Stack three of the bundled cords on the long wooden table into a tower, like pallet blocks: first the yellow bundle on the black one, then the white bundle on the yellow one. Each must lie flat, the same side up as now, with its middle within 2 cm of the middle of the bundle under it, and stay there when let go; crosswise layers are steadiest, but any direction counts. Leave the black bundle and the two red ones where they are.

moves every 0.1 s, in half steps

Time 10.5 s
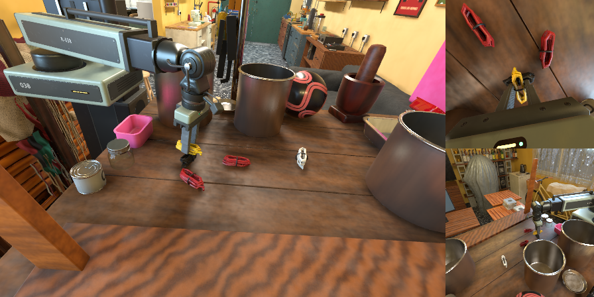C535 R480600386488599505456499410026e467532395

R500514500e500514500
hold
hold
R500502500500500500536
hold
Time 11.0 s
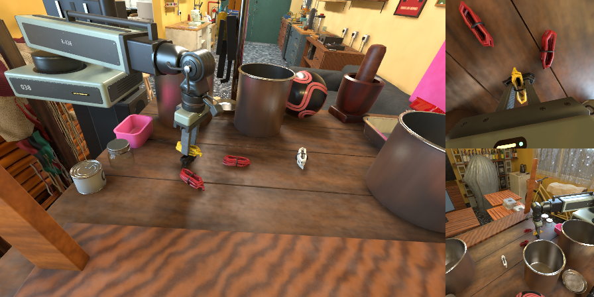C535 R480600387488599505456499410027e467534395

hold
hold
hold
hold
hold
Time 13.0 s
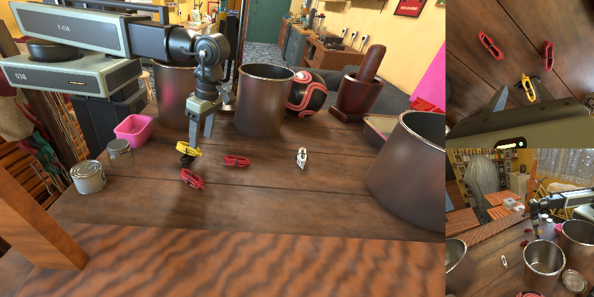C535 R493592387491599506442499419062e474525395

R611502506498544494500
R615502506498546496500
R618500507498548496500
R617500505500548494500
R618500507501550493500
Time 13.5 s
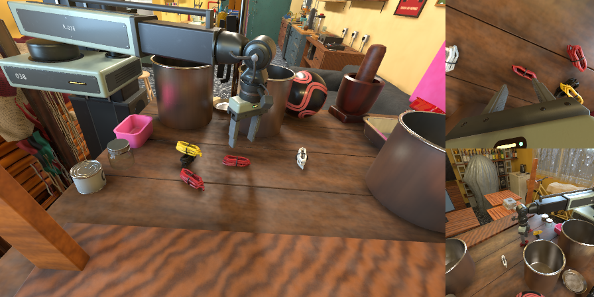C535 R525592389497600507412501453062e501525394

R618500507502550495500
R619500509502550495500
R617498510502550495500
R616498508505550496500
R616498508507550495500
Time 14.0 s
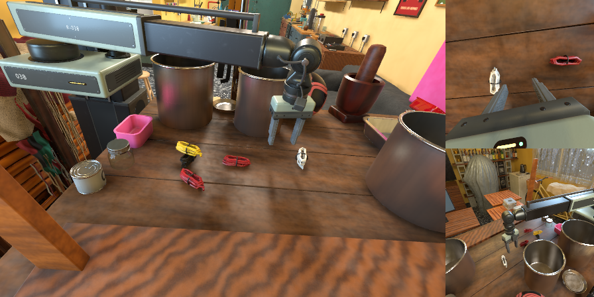C535 R558592391504599510400504500062e529525394

R603498509505546496500
R581498507505536496500
R556498505503526497500
R534498503502516499500
R516498502
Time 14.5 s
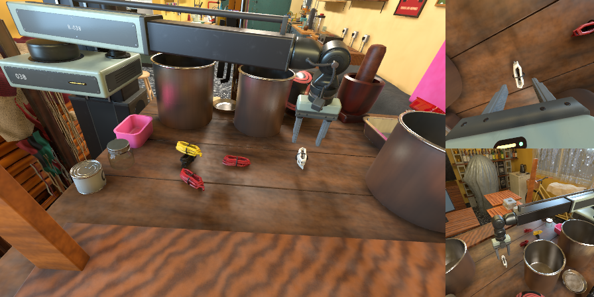C535 R575591393508599511404505526062e546525394

R504498500501502497500
hold
hold
R499500498
R499510498e500510500
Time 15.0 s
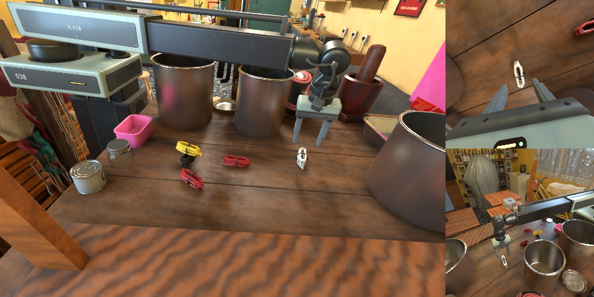C535 R575592393509599512404506527062e545525393

R500526500e501526502
R500542500e503538503
R500550500e503544503
R500554500e503544503
R500552500e503544503
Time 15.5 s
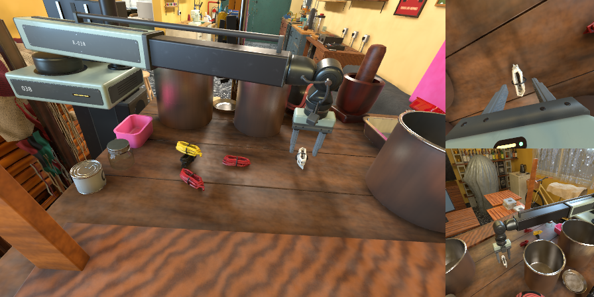C535 R575603393509599511404505527062e546535394

R500544500e499542498
R500526500e499528498
hold
R500498500
hold
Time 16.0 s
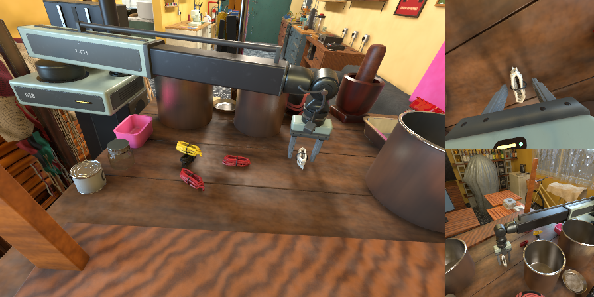C535 R575608393509599512404506527062e546541393

hold
R501500497500504500473
R502500495500508500460
R502500495500506500460
R501500497500500500460
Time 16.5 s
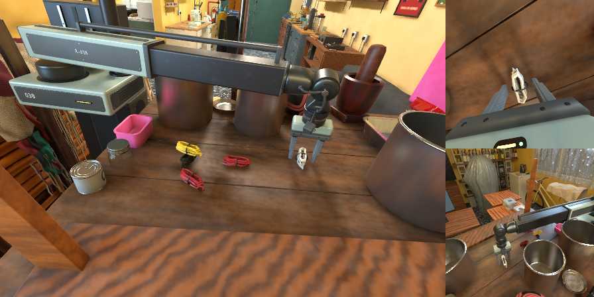C535 R576608392509599511405506530061e546541393

hold
R500500500500500500460
R500500500500500500490
R500500500500500500490
R500500500500500500490
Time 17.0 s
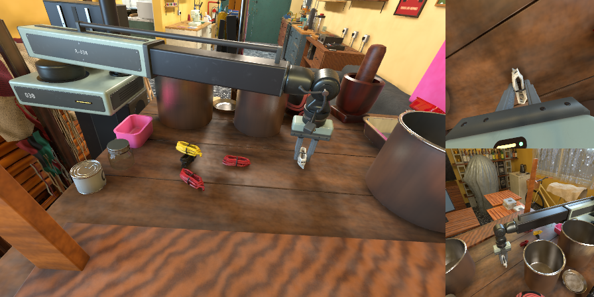C535 R576608392509599511405506530026e546541393

hold
hold
hold
hold
R500496500
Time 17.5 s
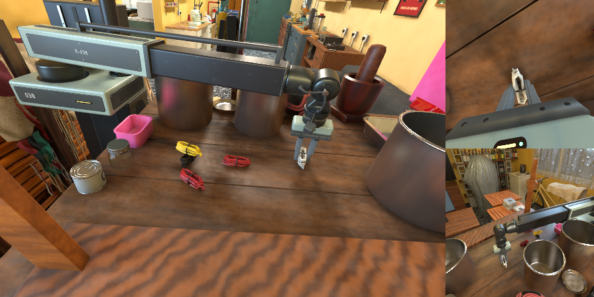C535 R576608392509599511405506530026e546541393

R500484500e498484501
R498468501e498468501
R498454501e497460499
R500444500e497456497
R500444500e497456497
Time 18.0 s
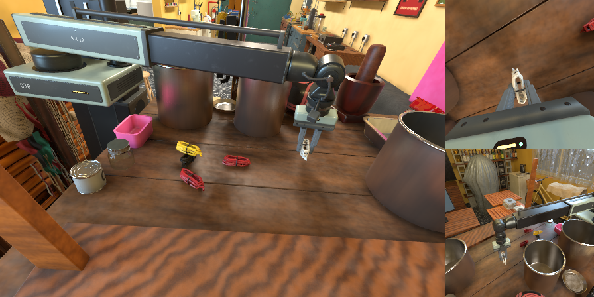C535 R576598392510599512405506530026e545533393

R500444500e497458499
R500444500e497458499
R500448500e500458500
R500458500e502460504
hold
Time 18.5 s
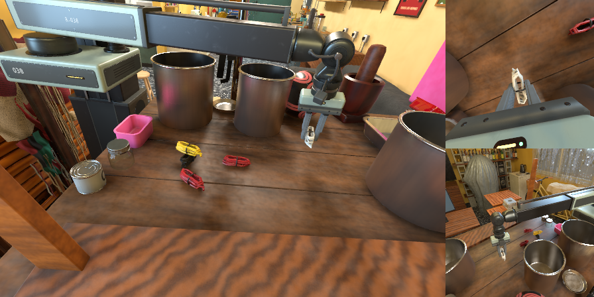C535 R576586392509599511405506530026e546520393

hold
hold
hold
hold
R482498499500502500500
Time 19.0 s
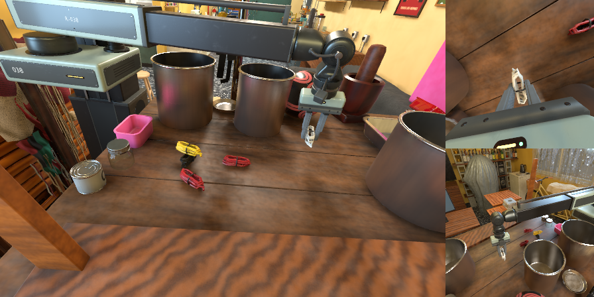C535 R575586392509599511405506530026e546520393

R460498497
R434498497500502500500
R416500496501504502500
R403500495502504504500
R397500493502504504500
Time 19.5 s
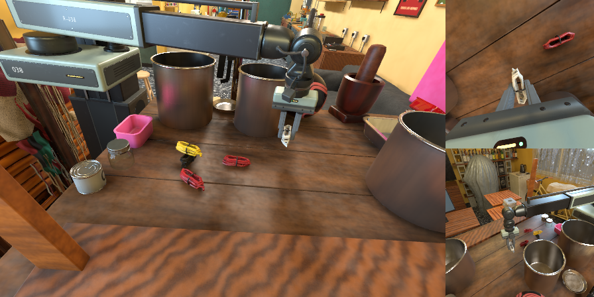C535 R554586391509599512406505533026e527520392

R398500495499504503500
R396500496499506503500
R396500496502506504500
R396500494502504504500
R396500494502504504500
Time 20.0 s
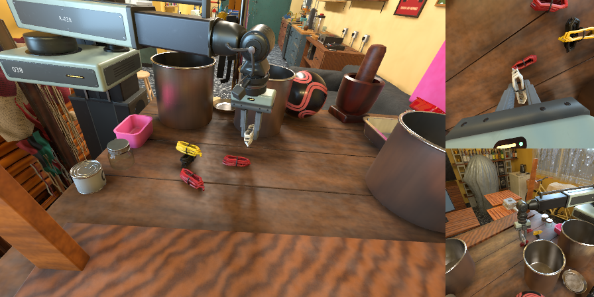C535 R525586389508599511407504538026e499520392

R398500495502504504500
R400500494502504504500
R398500495501504502500
R396500496499504503500
R401500496500504504500
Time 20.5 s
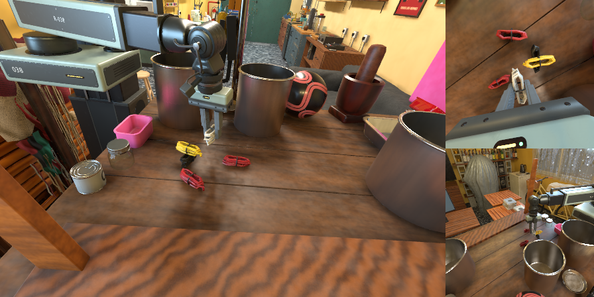C535 R496586388508599512409502541026e472520393

R413500495502504504500
R427500496502504504500
R449500498
R471500497
R486500497
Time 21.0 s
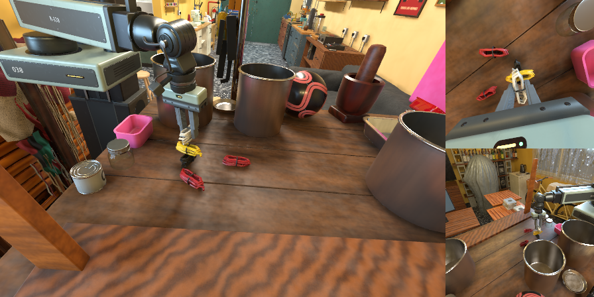C535 R481586387506599512410500544026e456520393

hold
hold
hold
R500504500
R500516500e498518501
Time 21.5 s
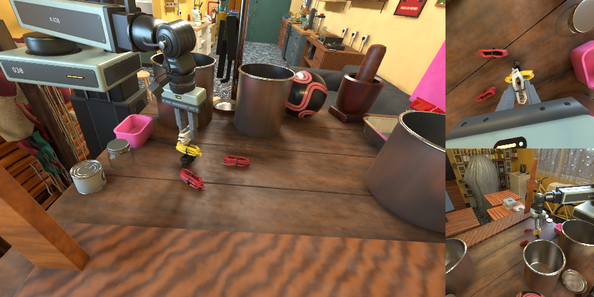C535 R481587387506599512410500543026e456520393

R500530500e498530501
R500532500e498534501
R500522500e498522501
hold
hold
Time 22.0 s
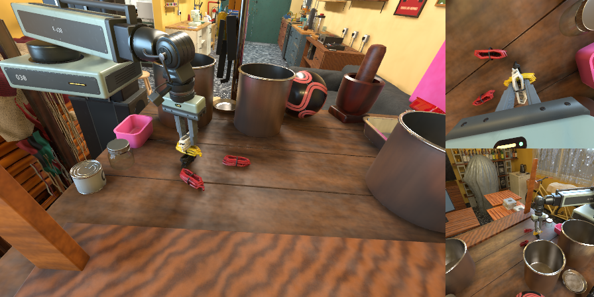C535 R481592387507599512410501544026e456526392

hold
R502502499500500500536
hold
hold
hold
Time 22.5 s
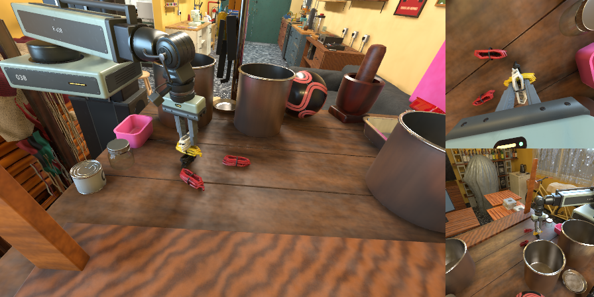C535 R481592387507599512410501544026e456526392

hold
hold
hold
R500500500
hold
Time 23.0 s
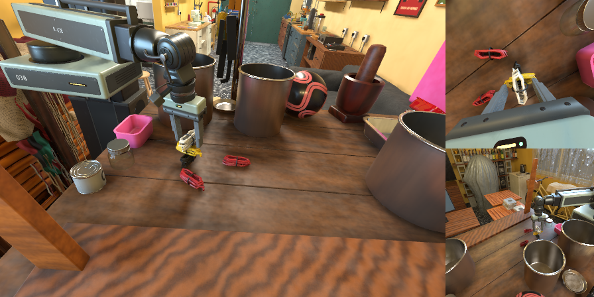C535 R481592387506599512410500544062e456526393

hold
R500498500
R500486500e500486500
R500470500e500470500
R500454500e499460498
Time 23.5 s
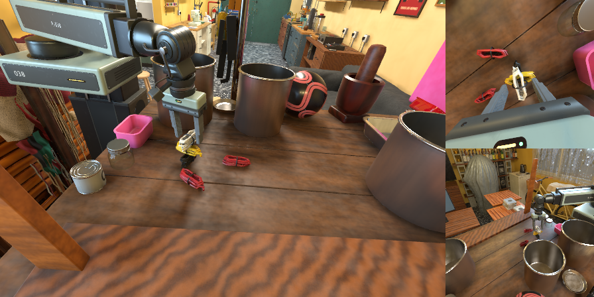C535 R481588387506599512410500544062e456523393

R500446500e497458497
R500444500e497456497
R498444501e497458499
R500446500e500458500
R500446500e500458500
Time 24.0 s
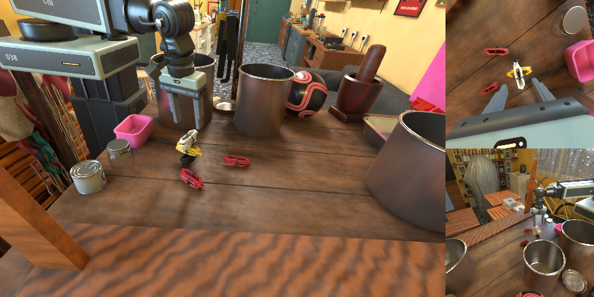C535 R481575387507599513410500544062e456510392

R500452500e502458504
R500466500e502466504
hold
R500500500
hold
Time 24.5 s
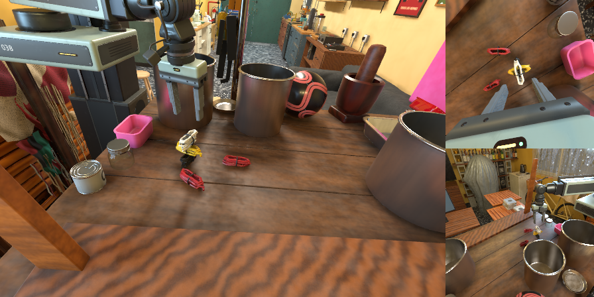C535 R481570387506599512410500543062e456503393

hold
hold
hold
hold
hold
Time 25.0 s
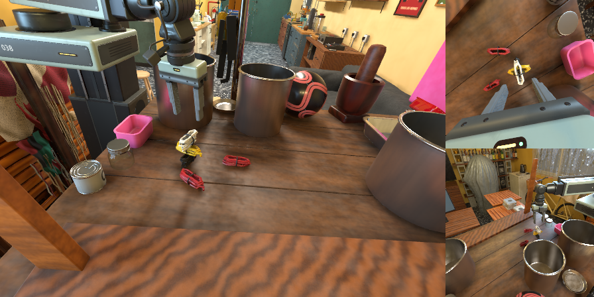C535 R481570387506599512410500544062e456503393

hold
hold
hold
hold
hold
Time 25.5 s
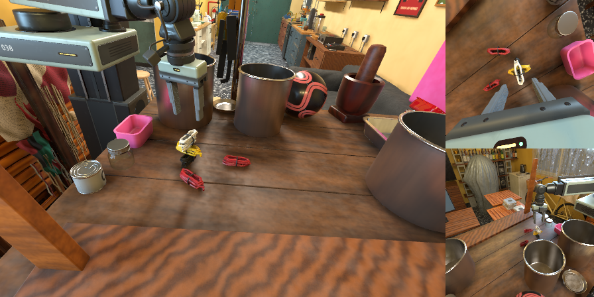C535 R481570387506599512410500544062e456503393

hold
hold
hold
hold
hold
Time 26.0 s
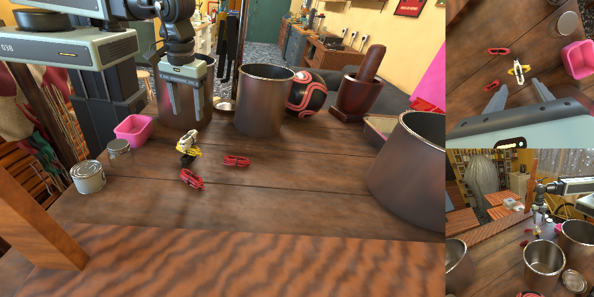C535 R481570387506599512410500544062e456503393

done
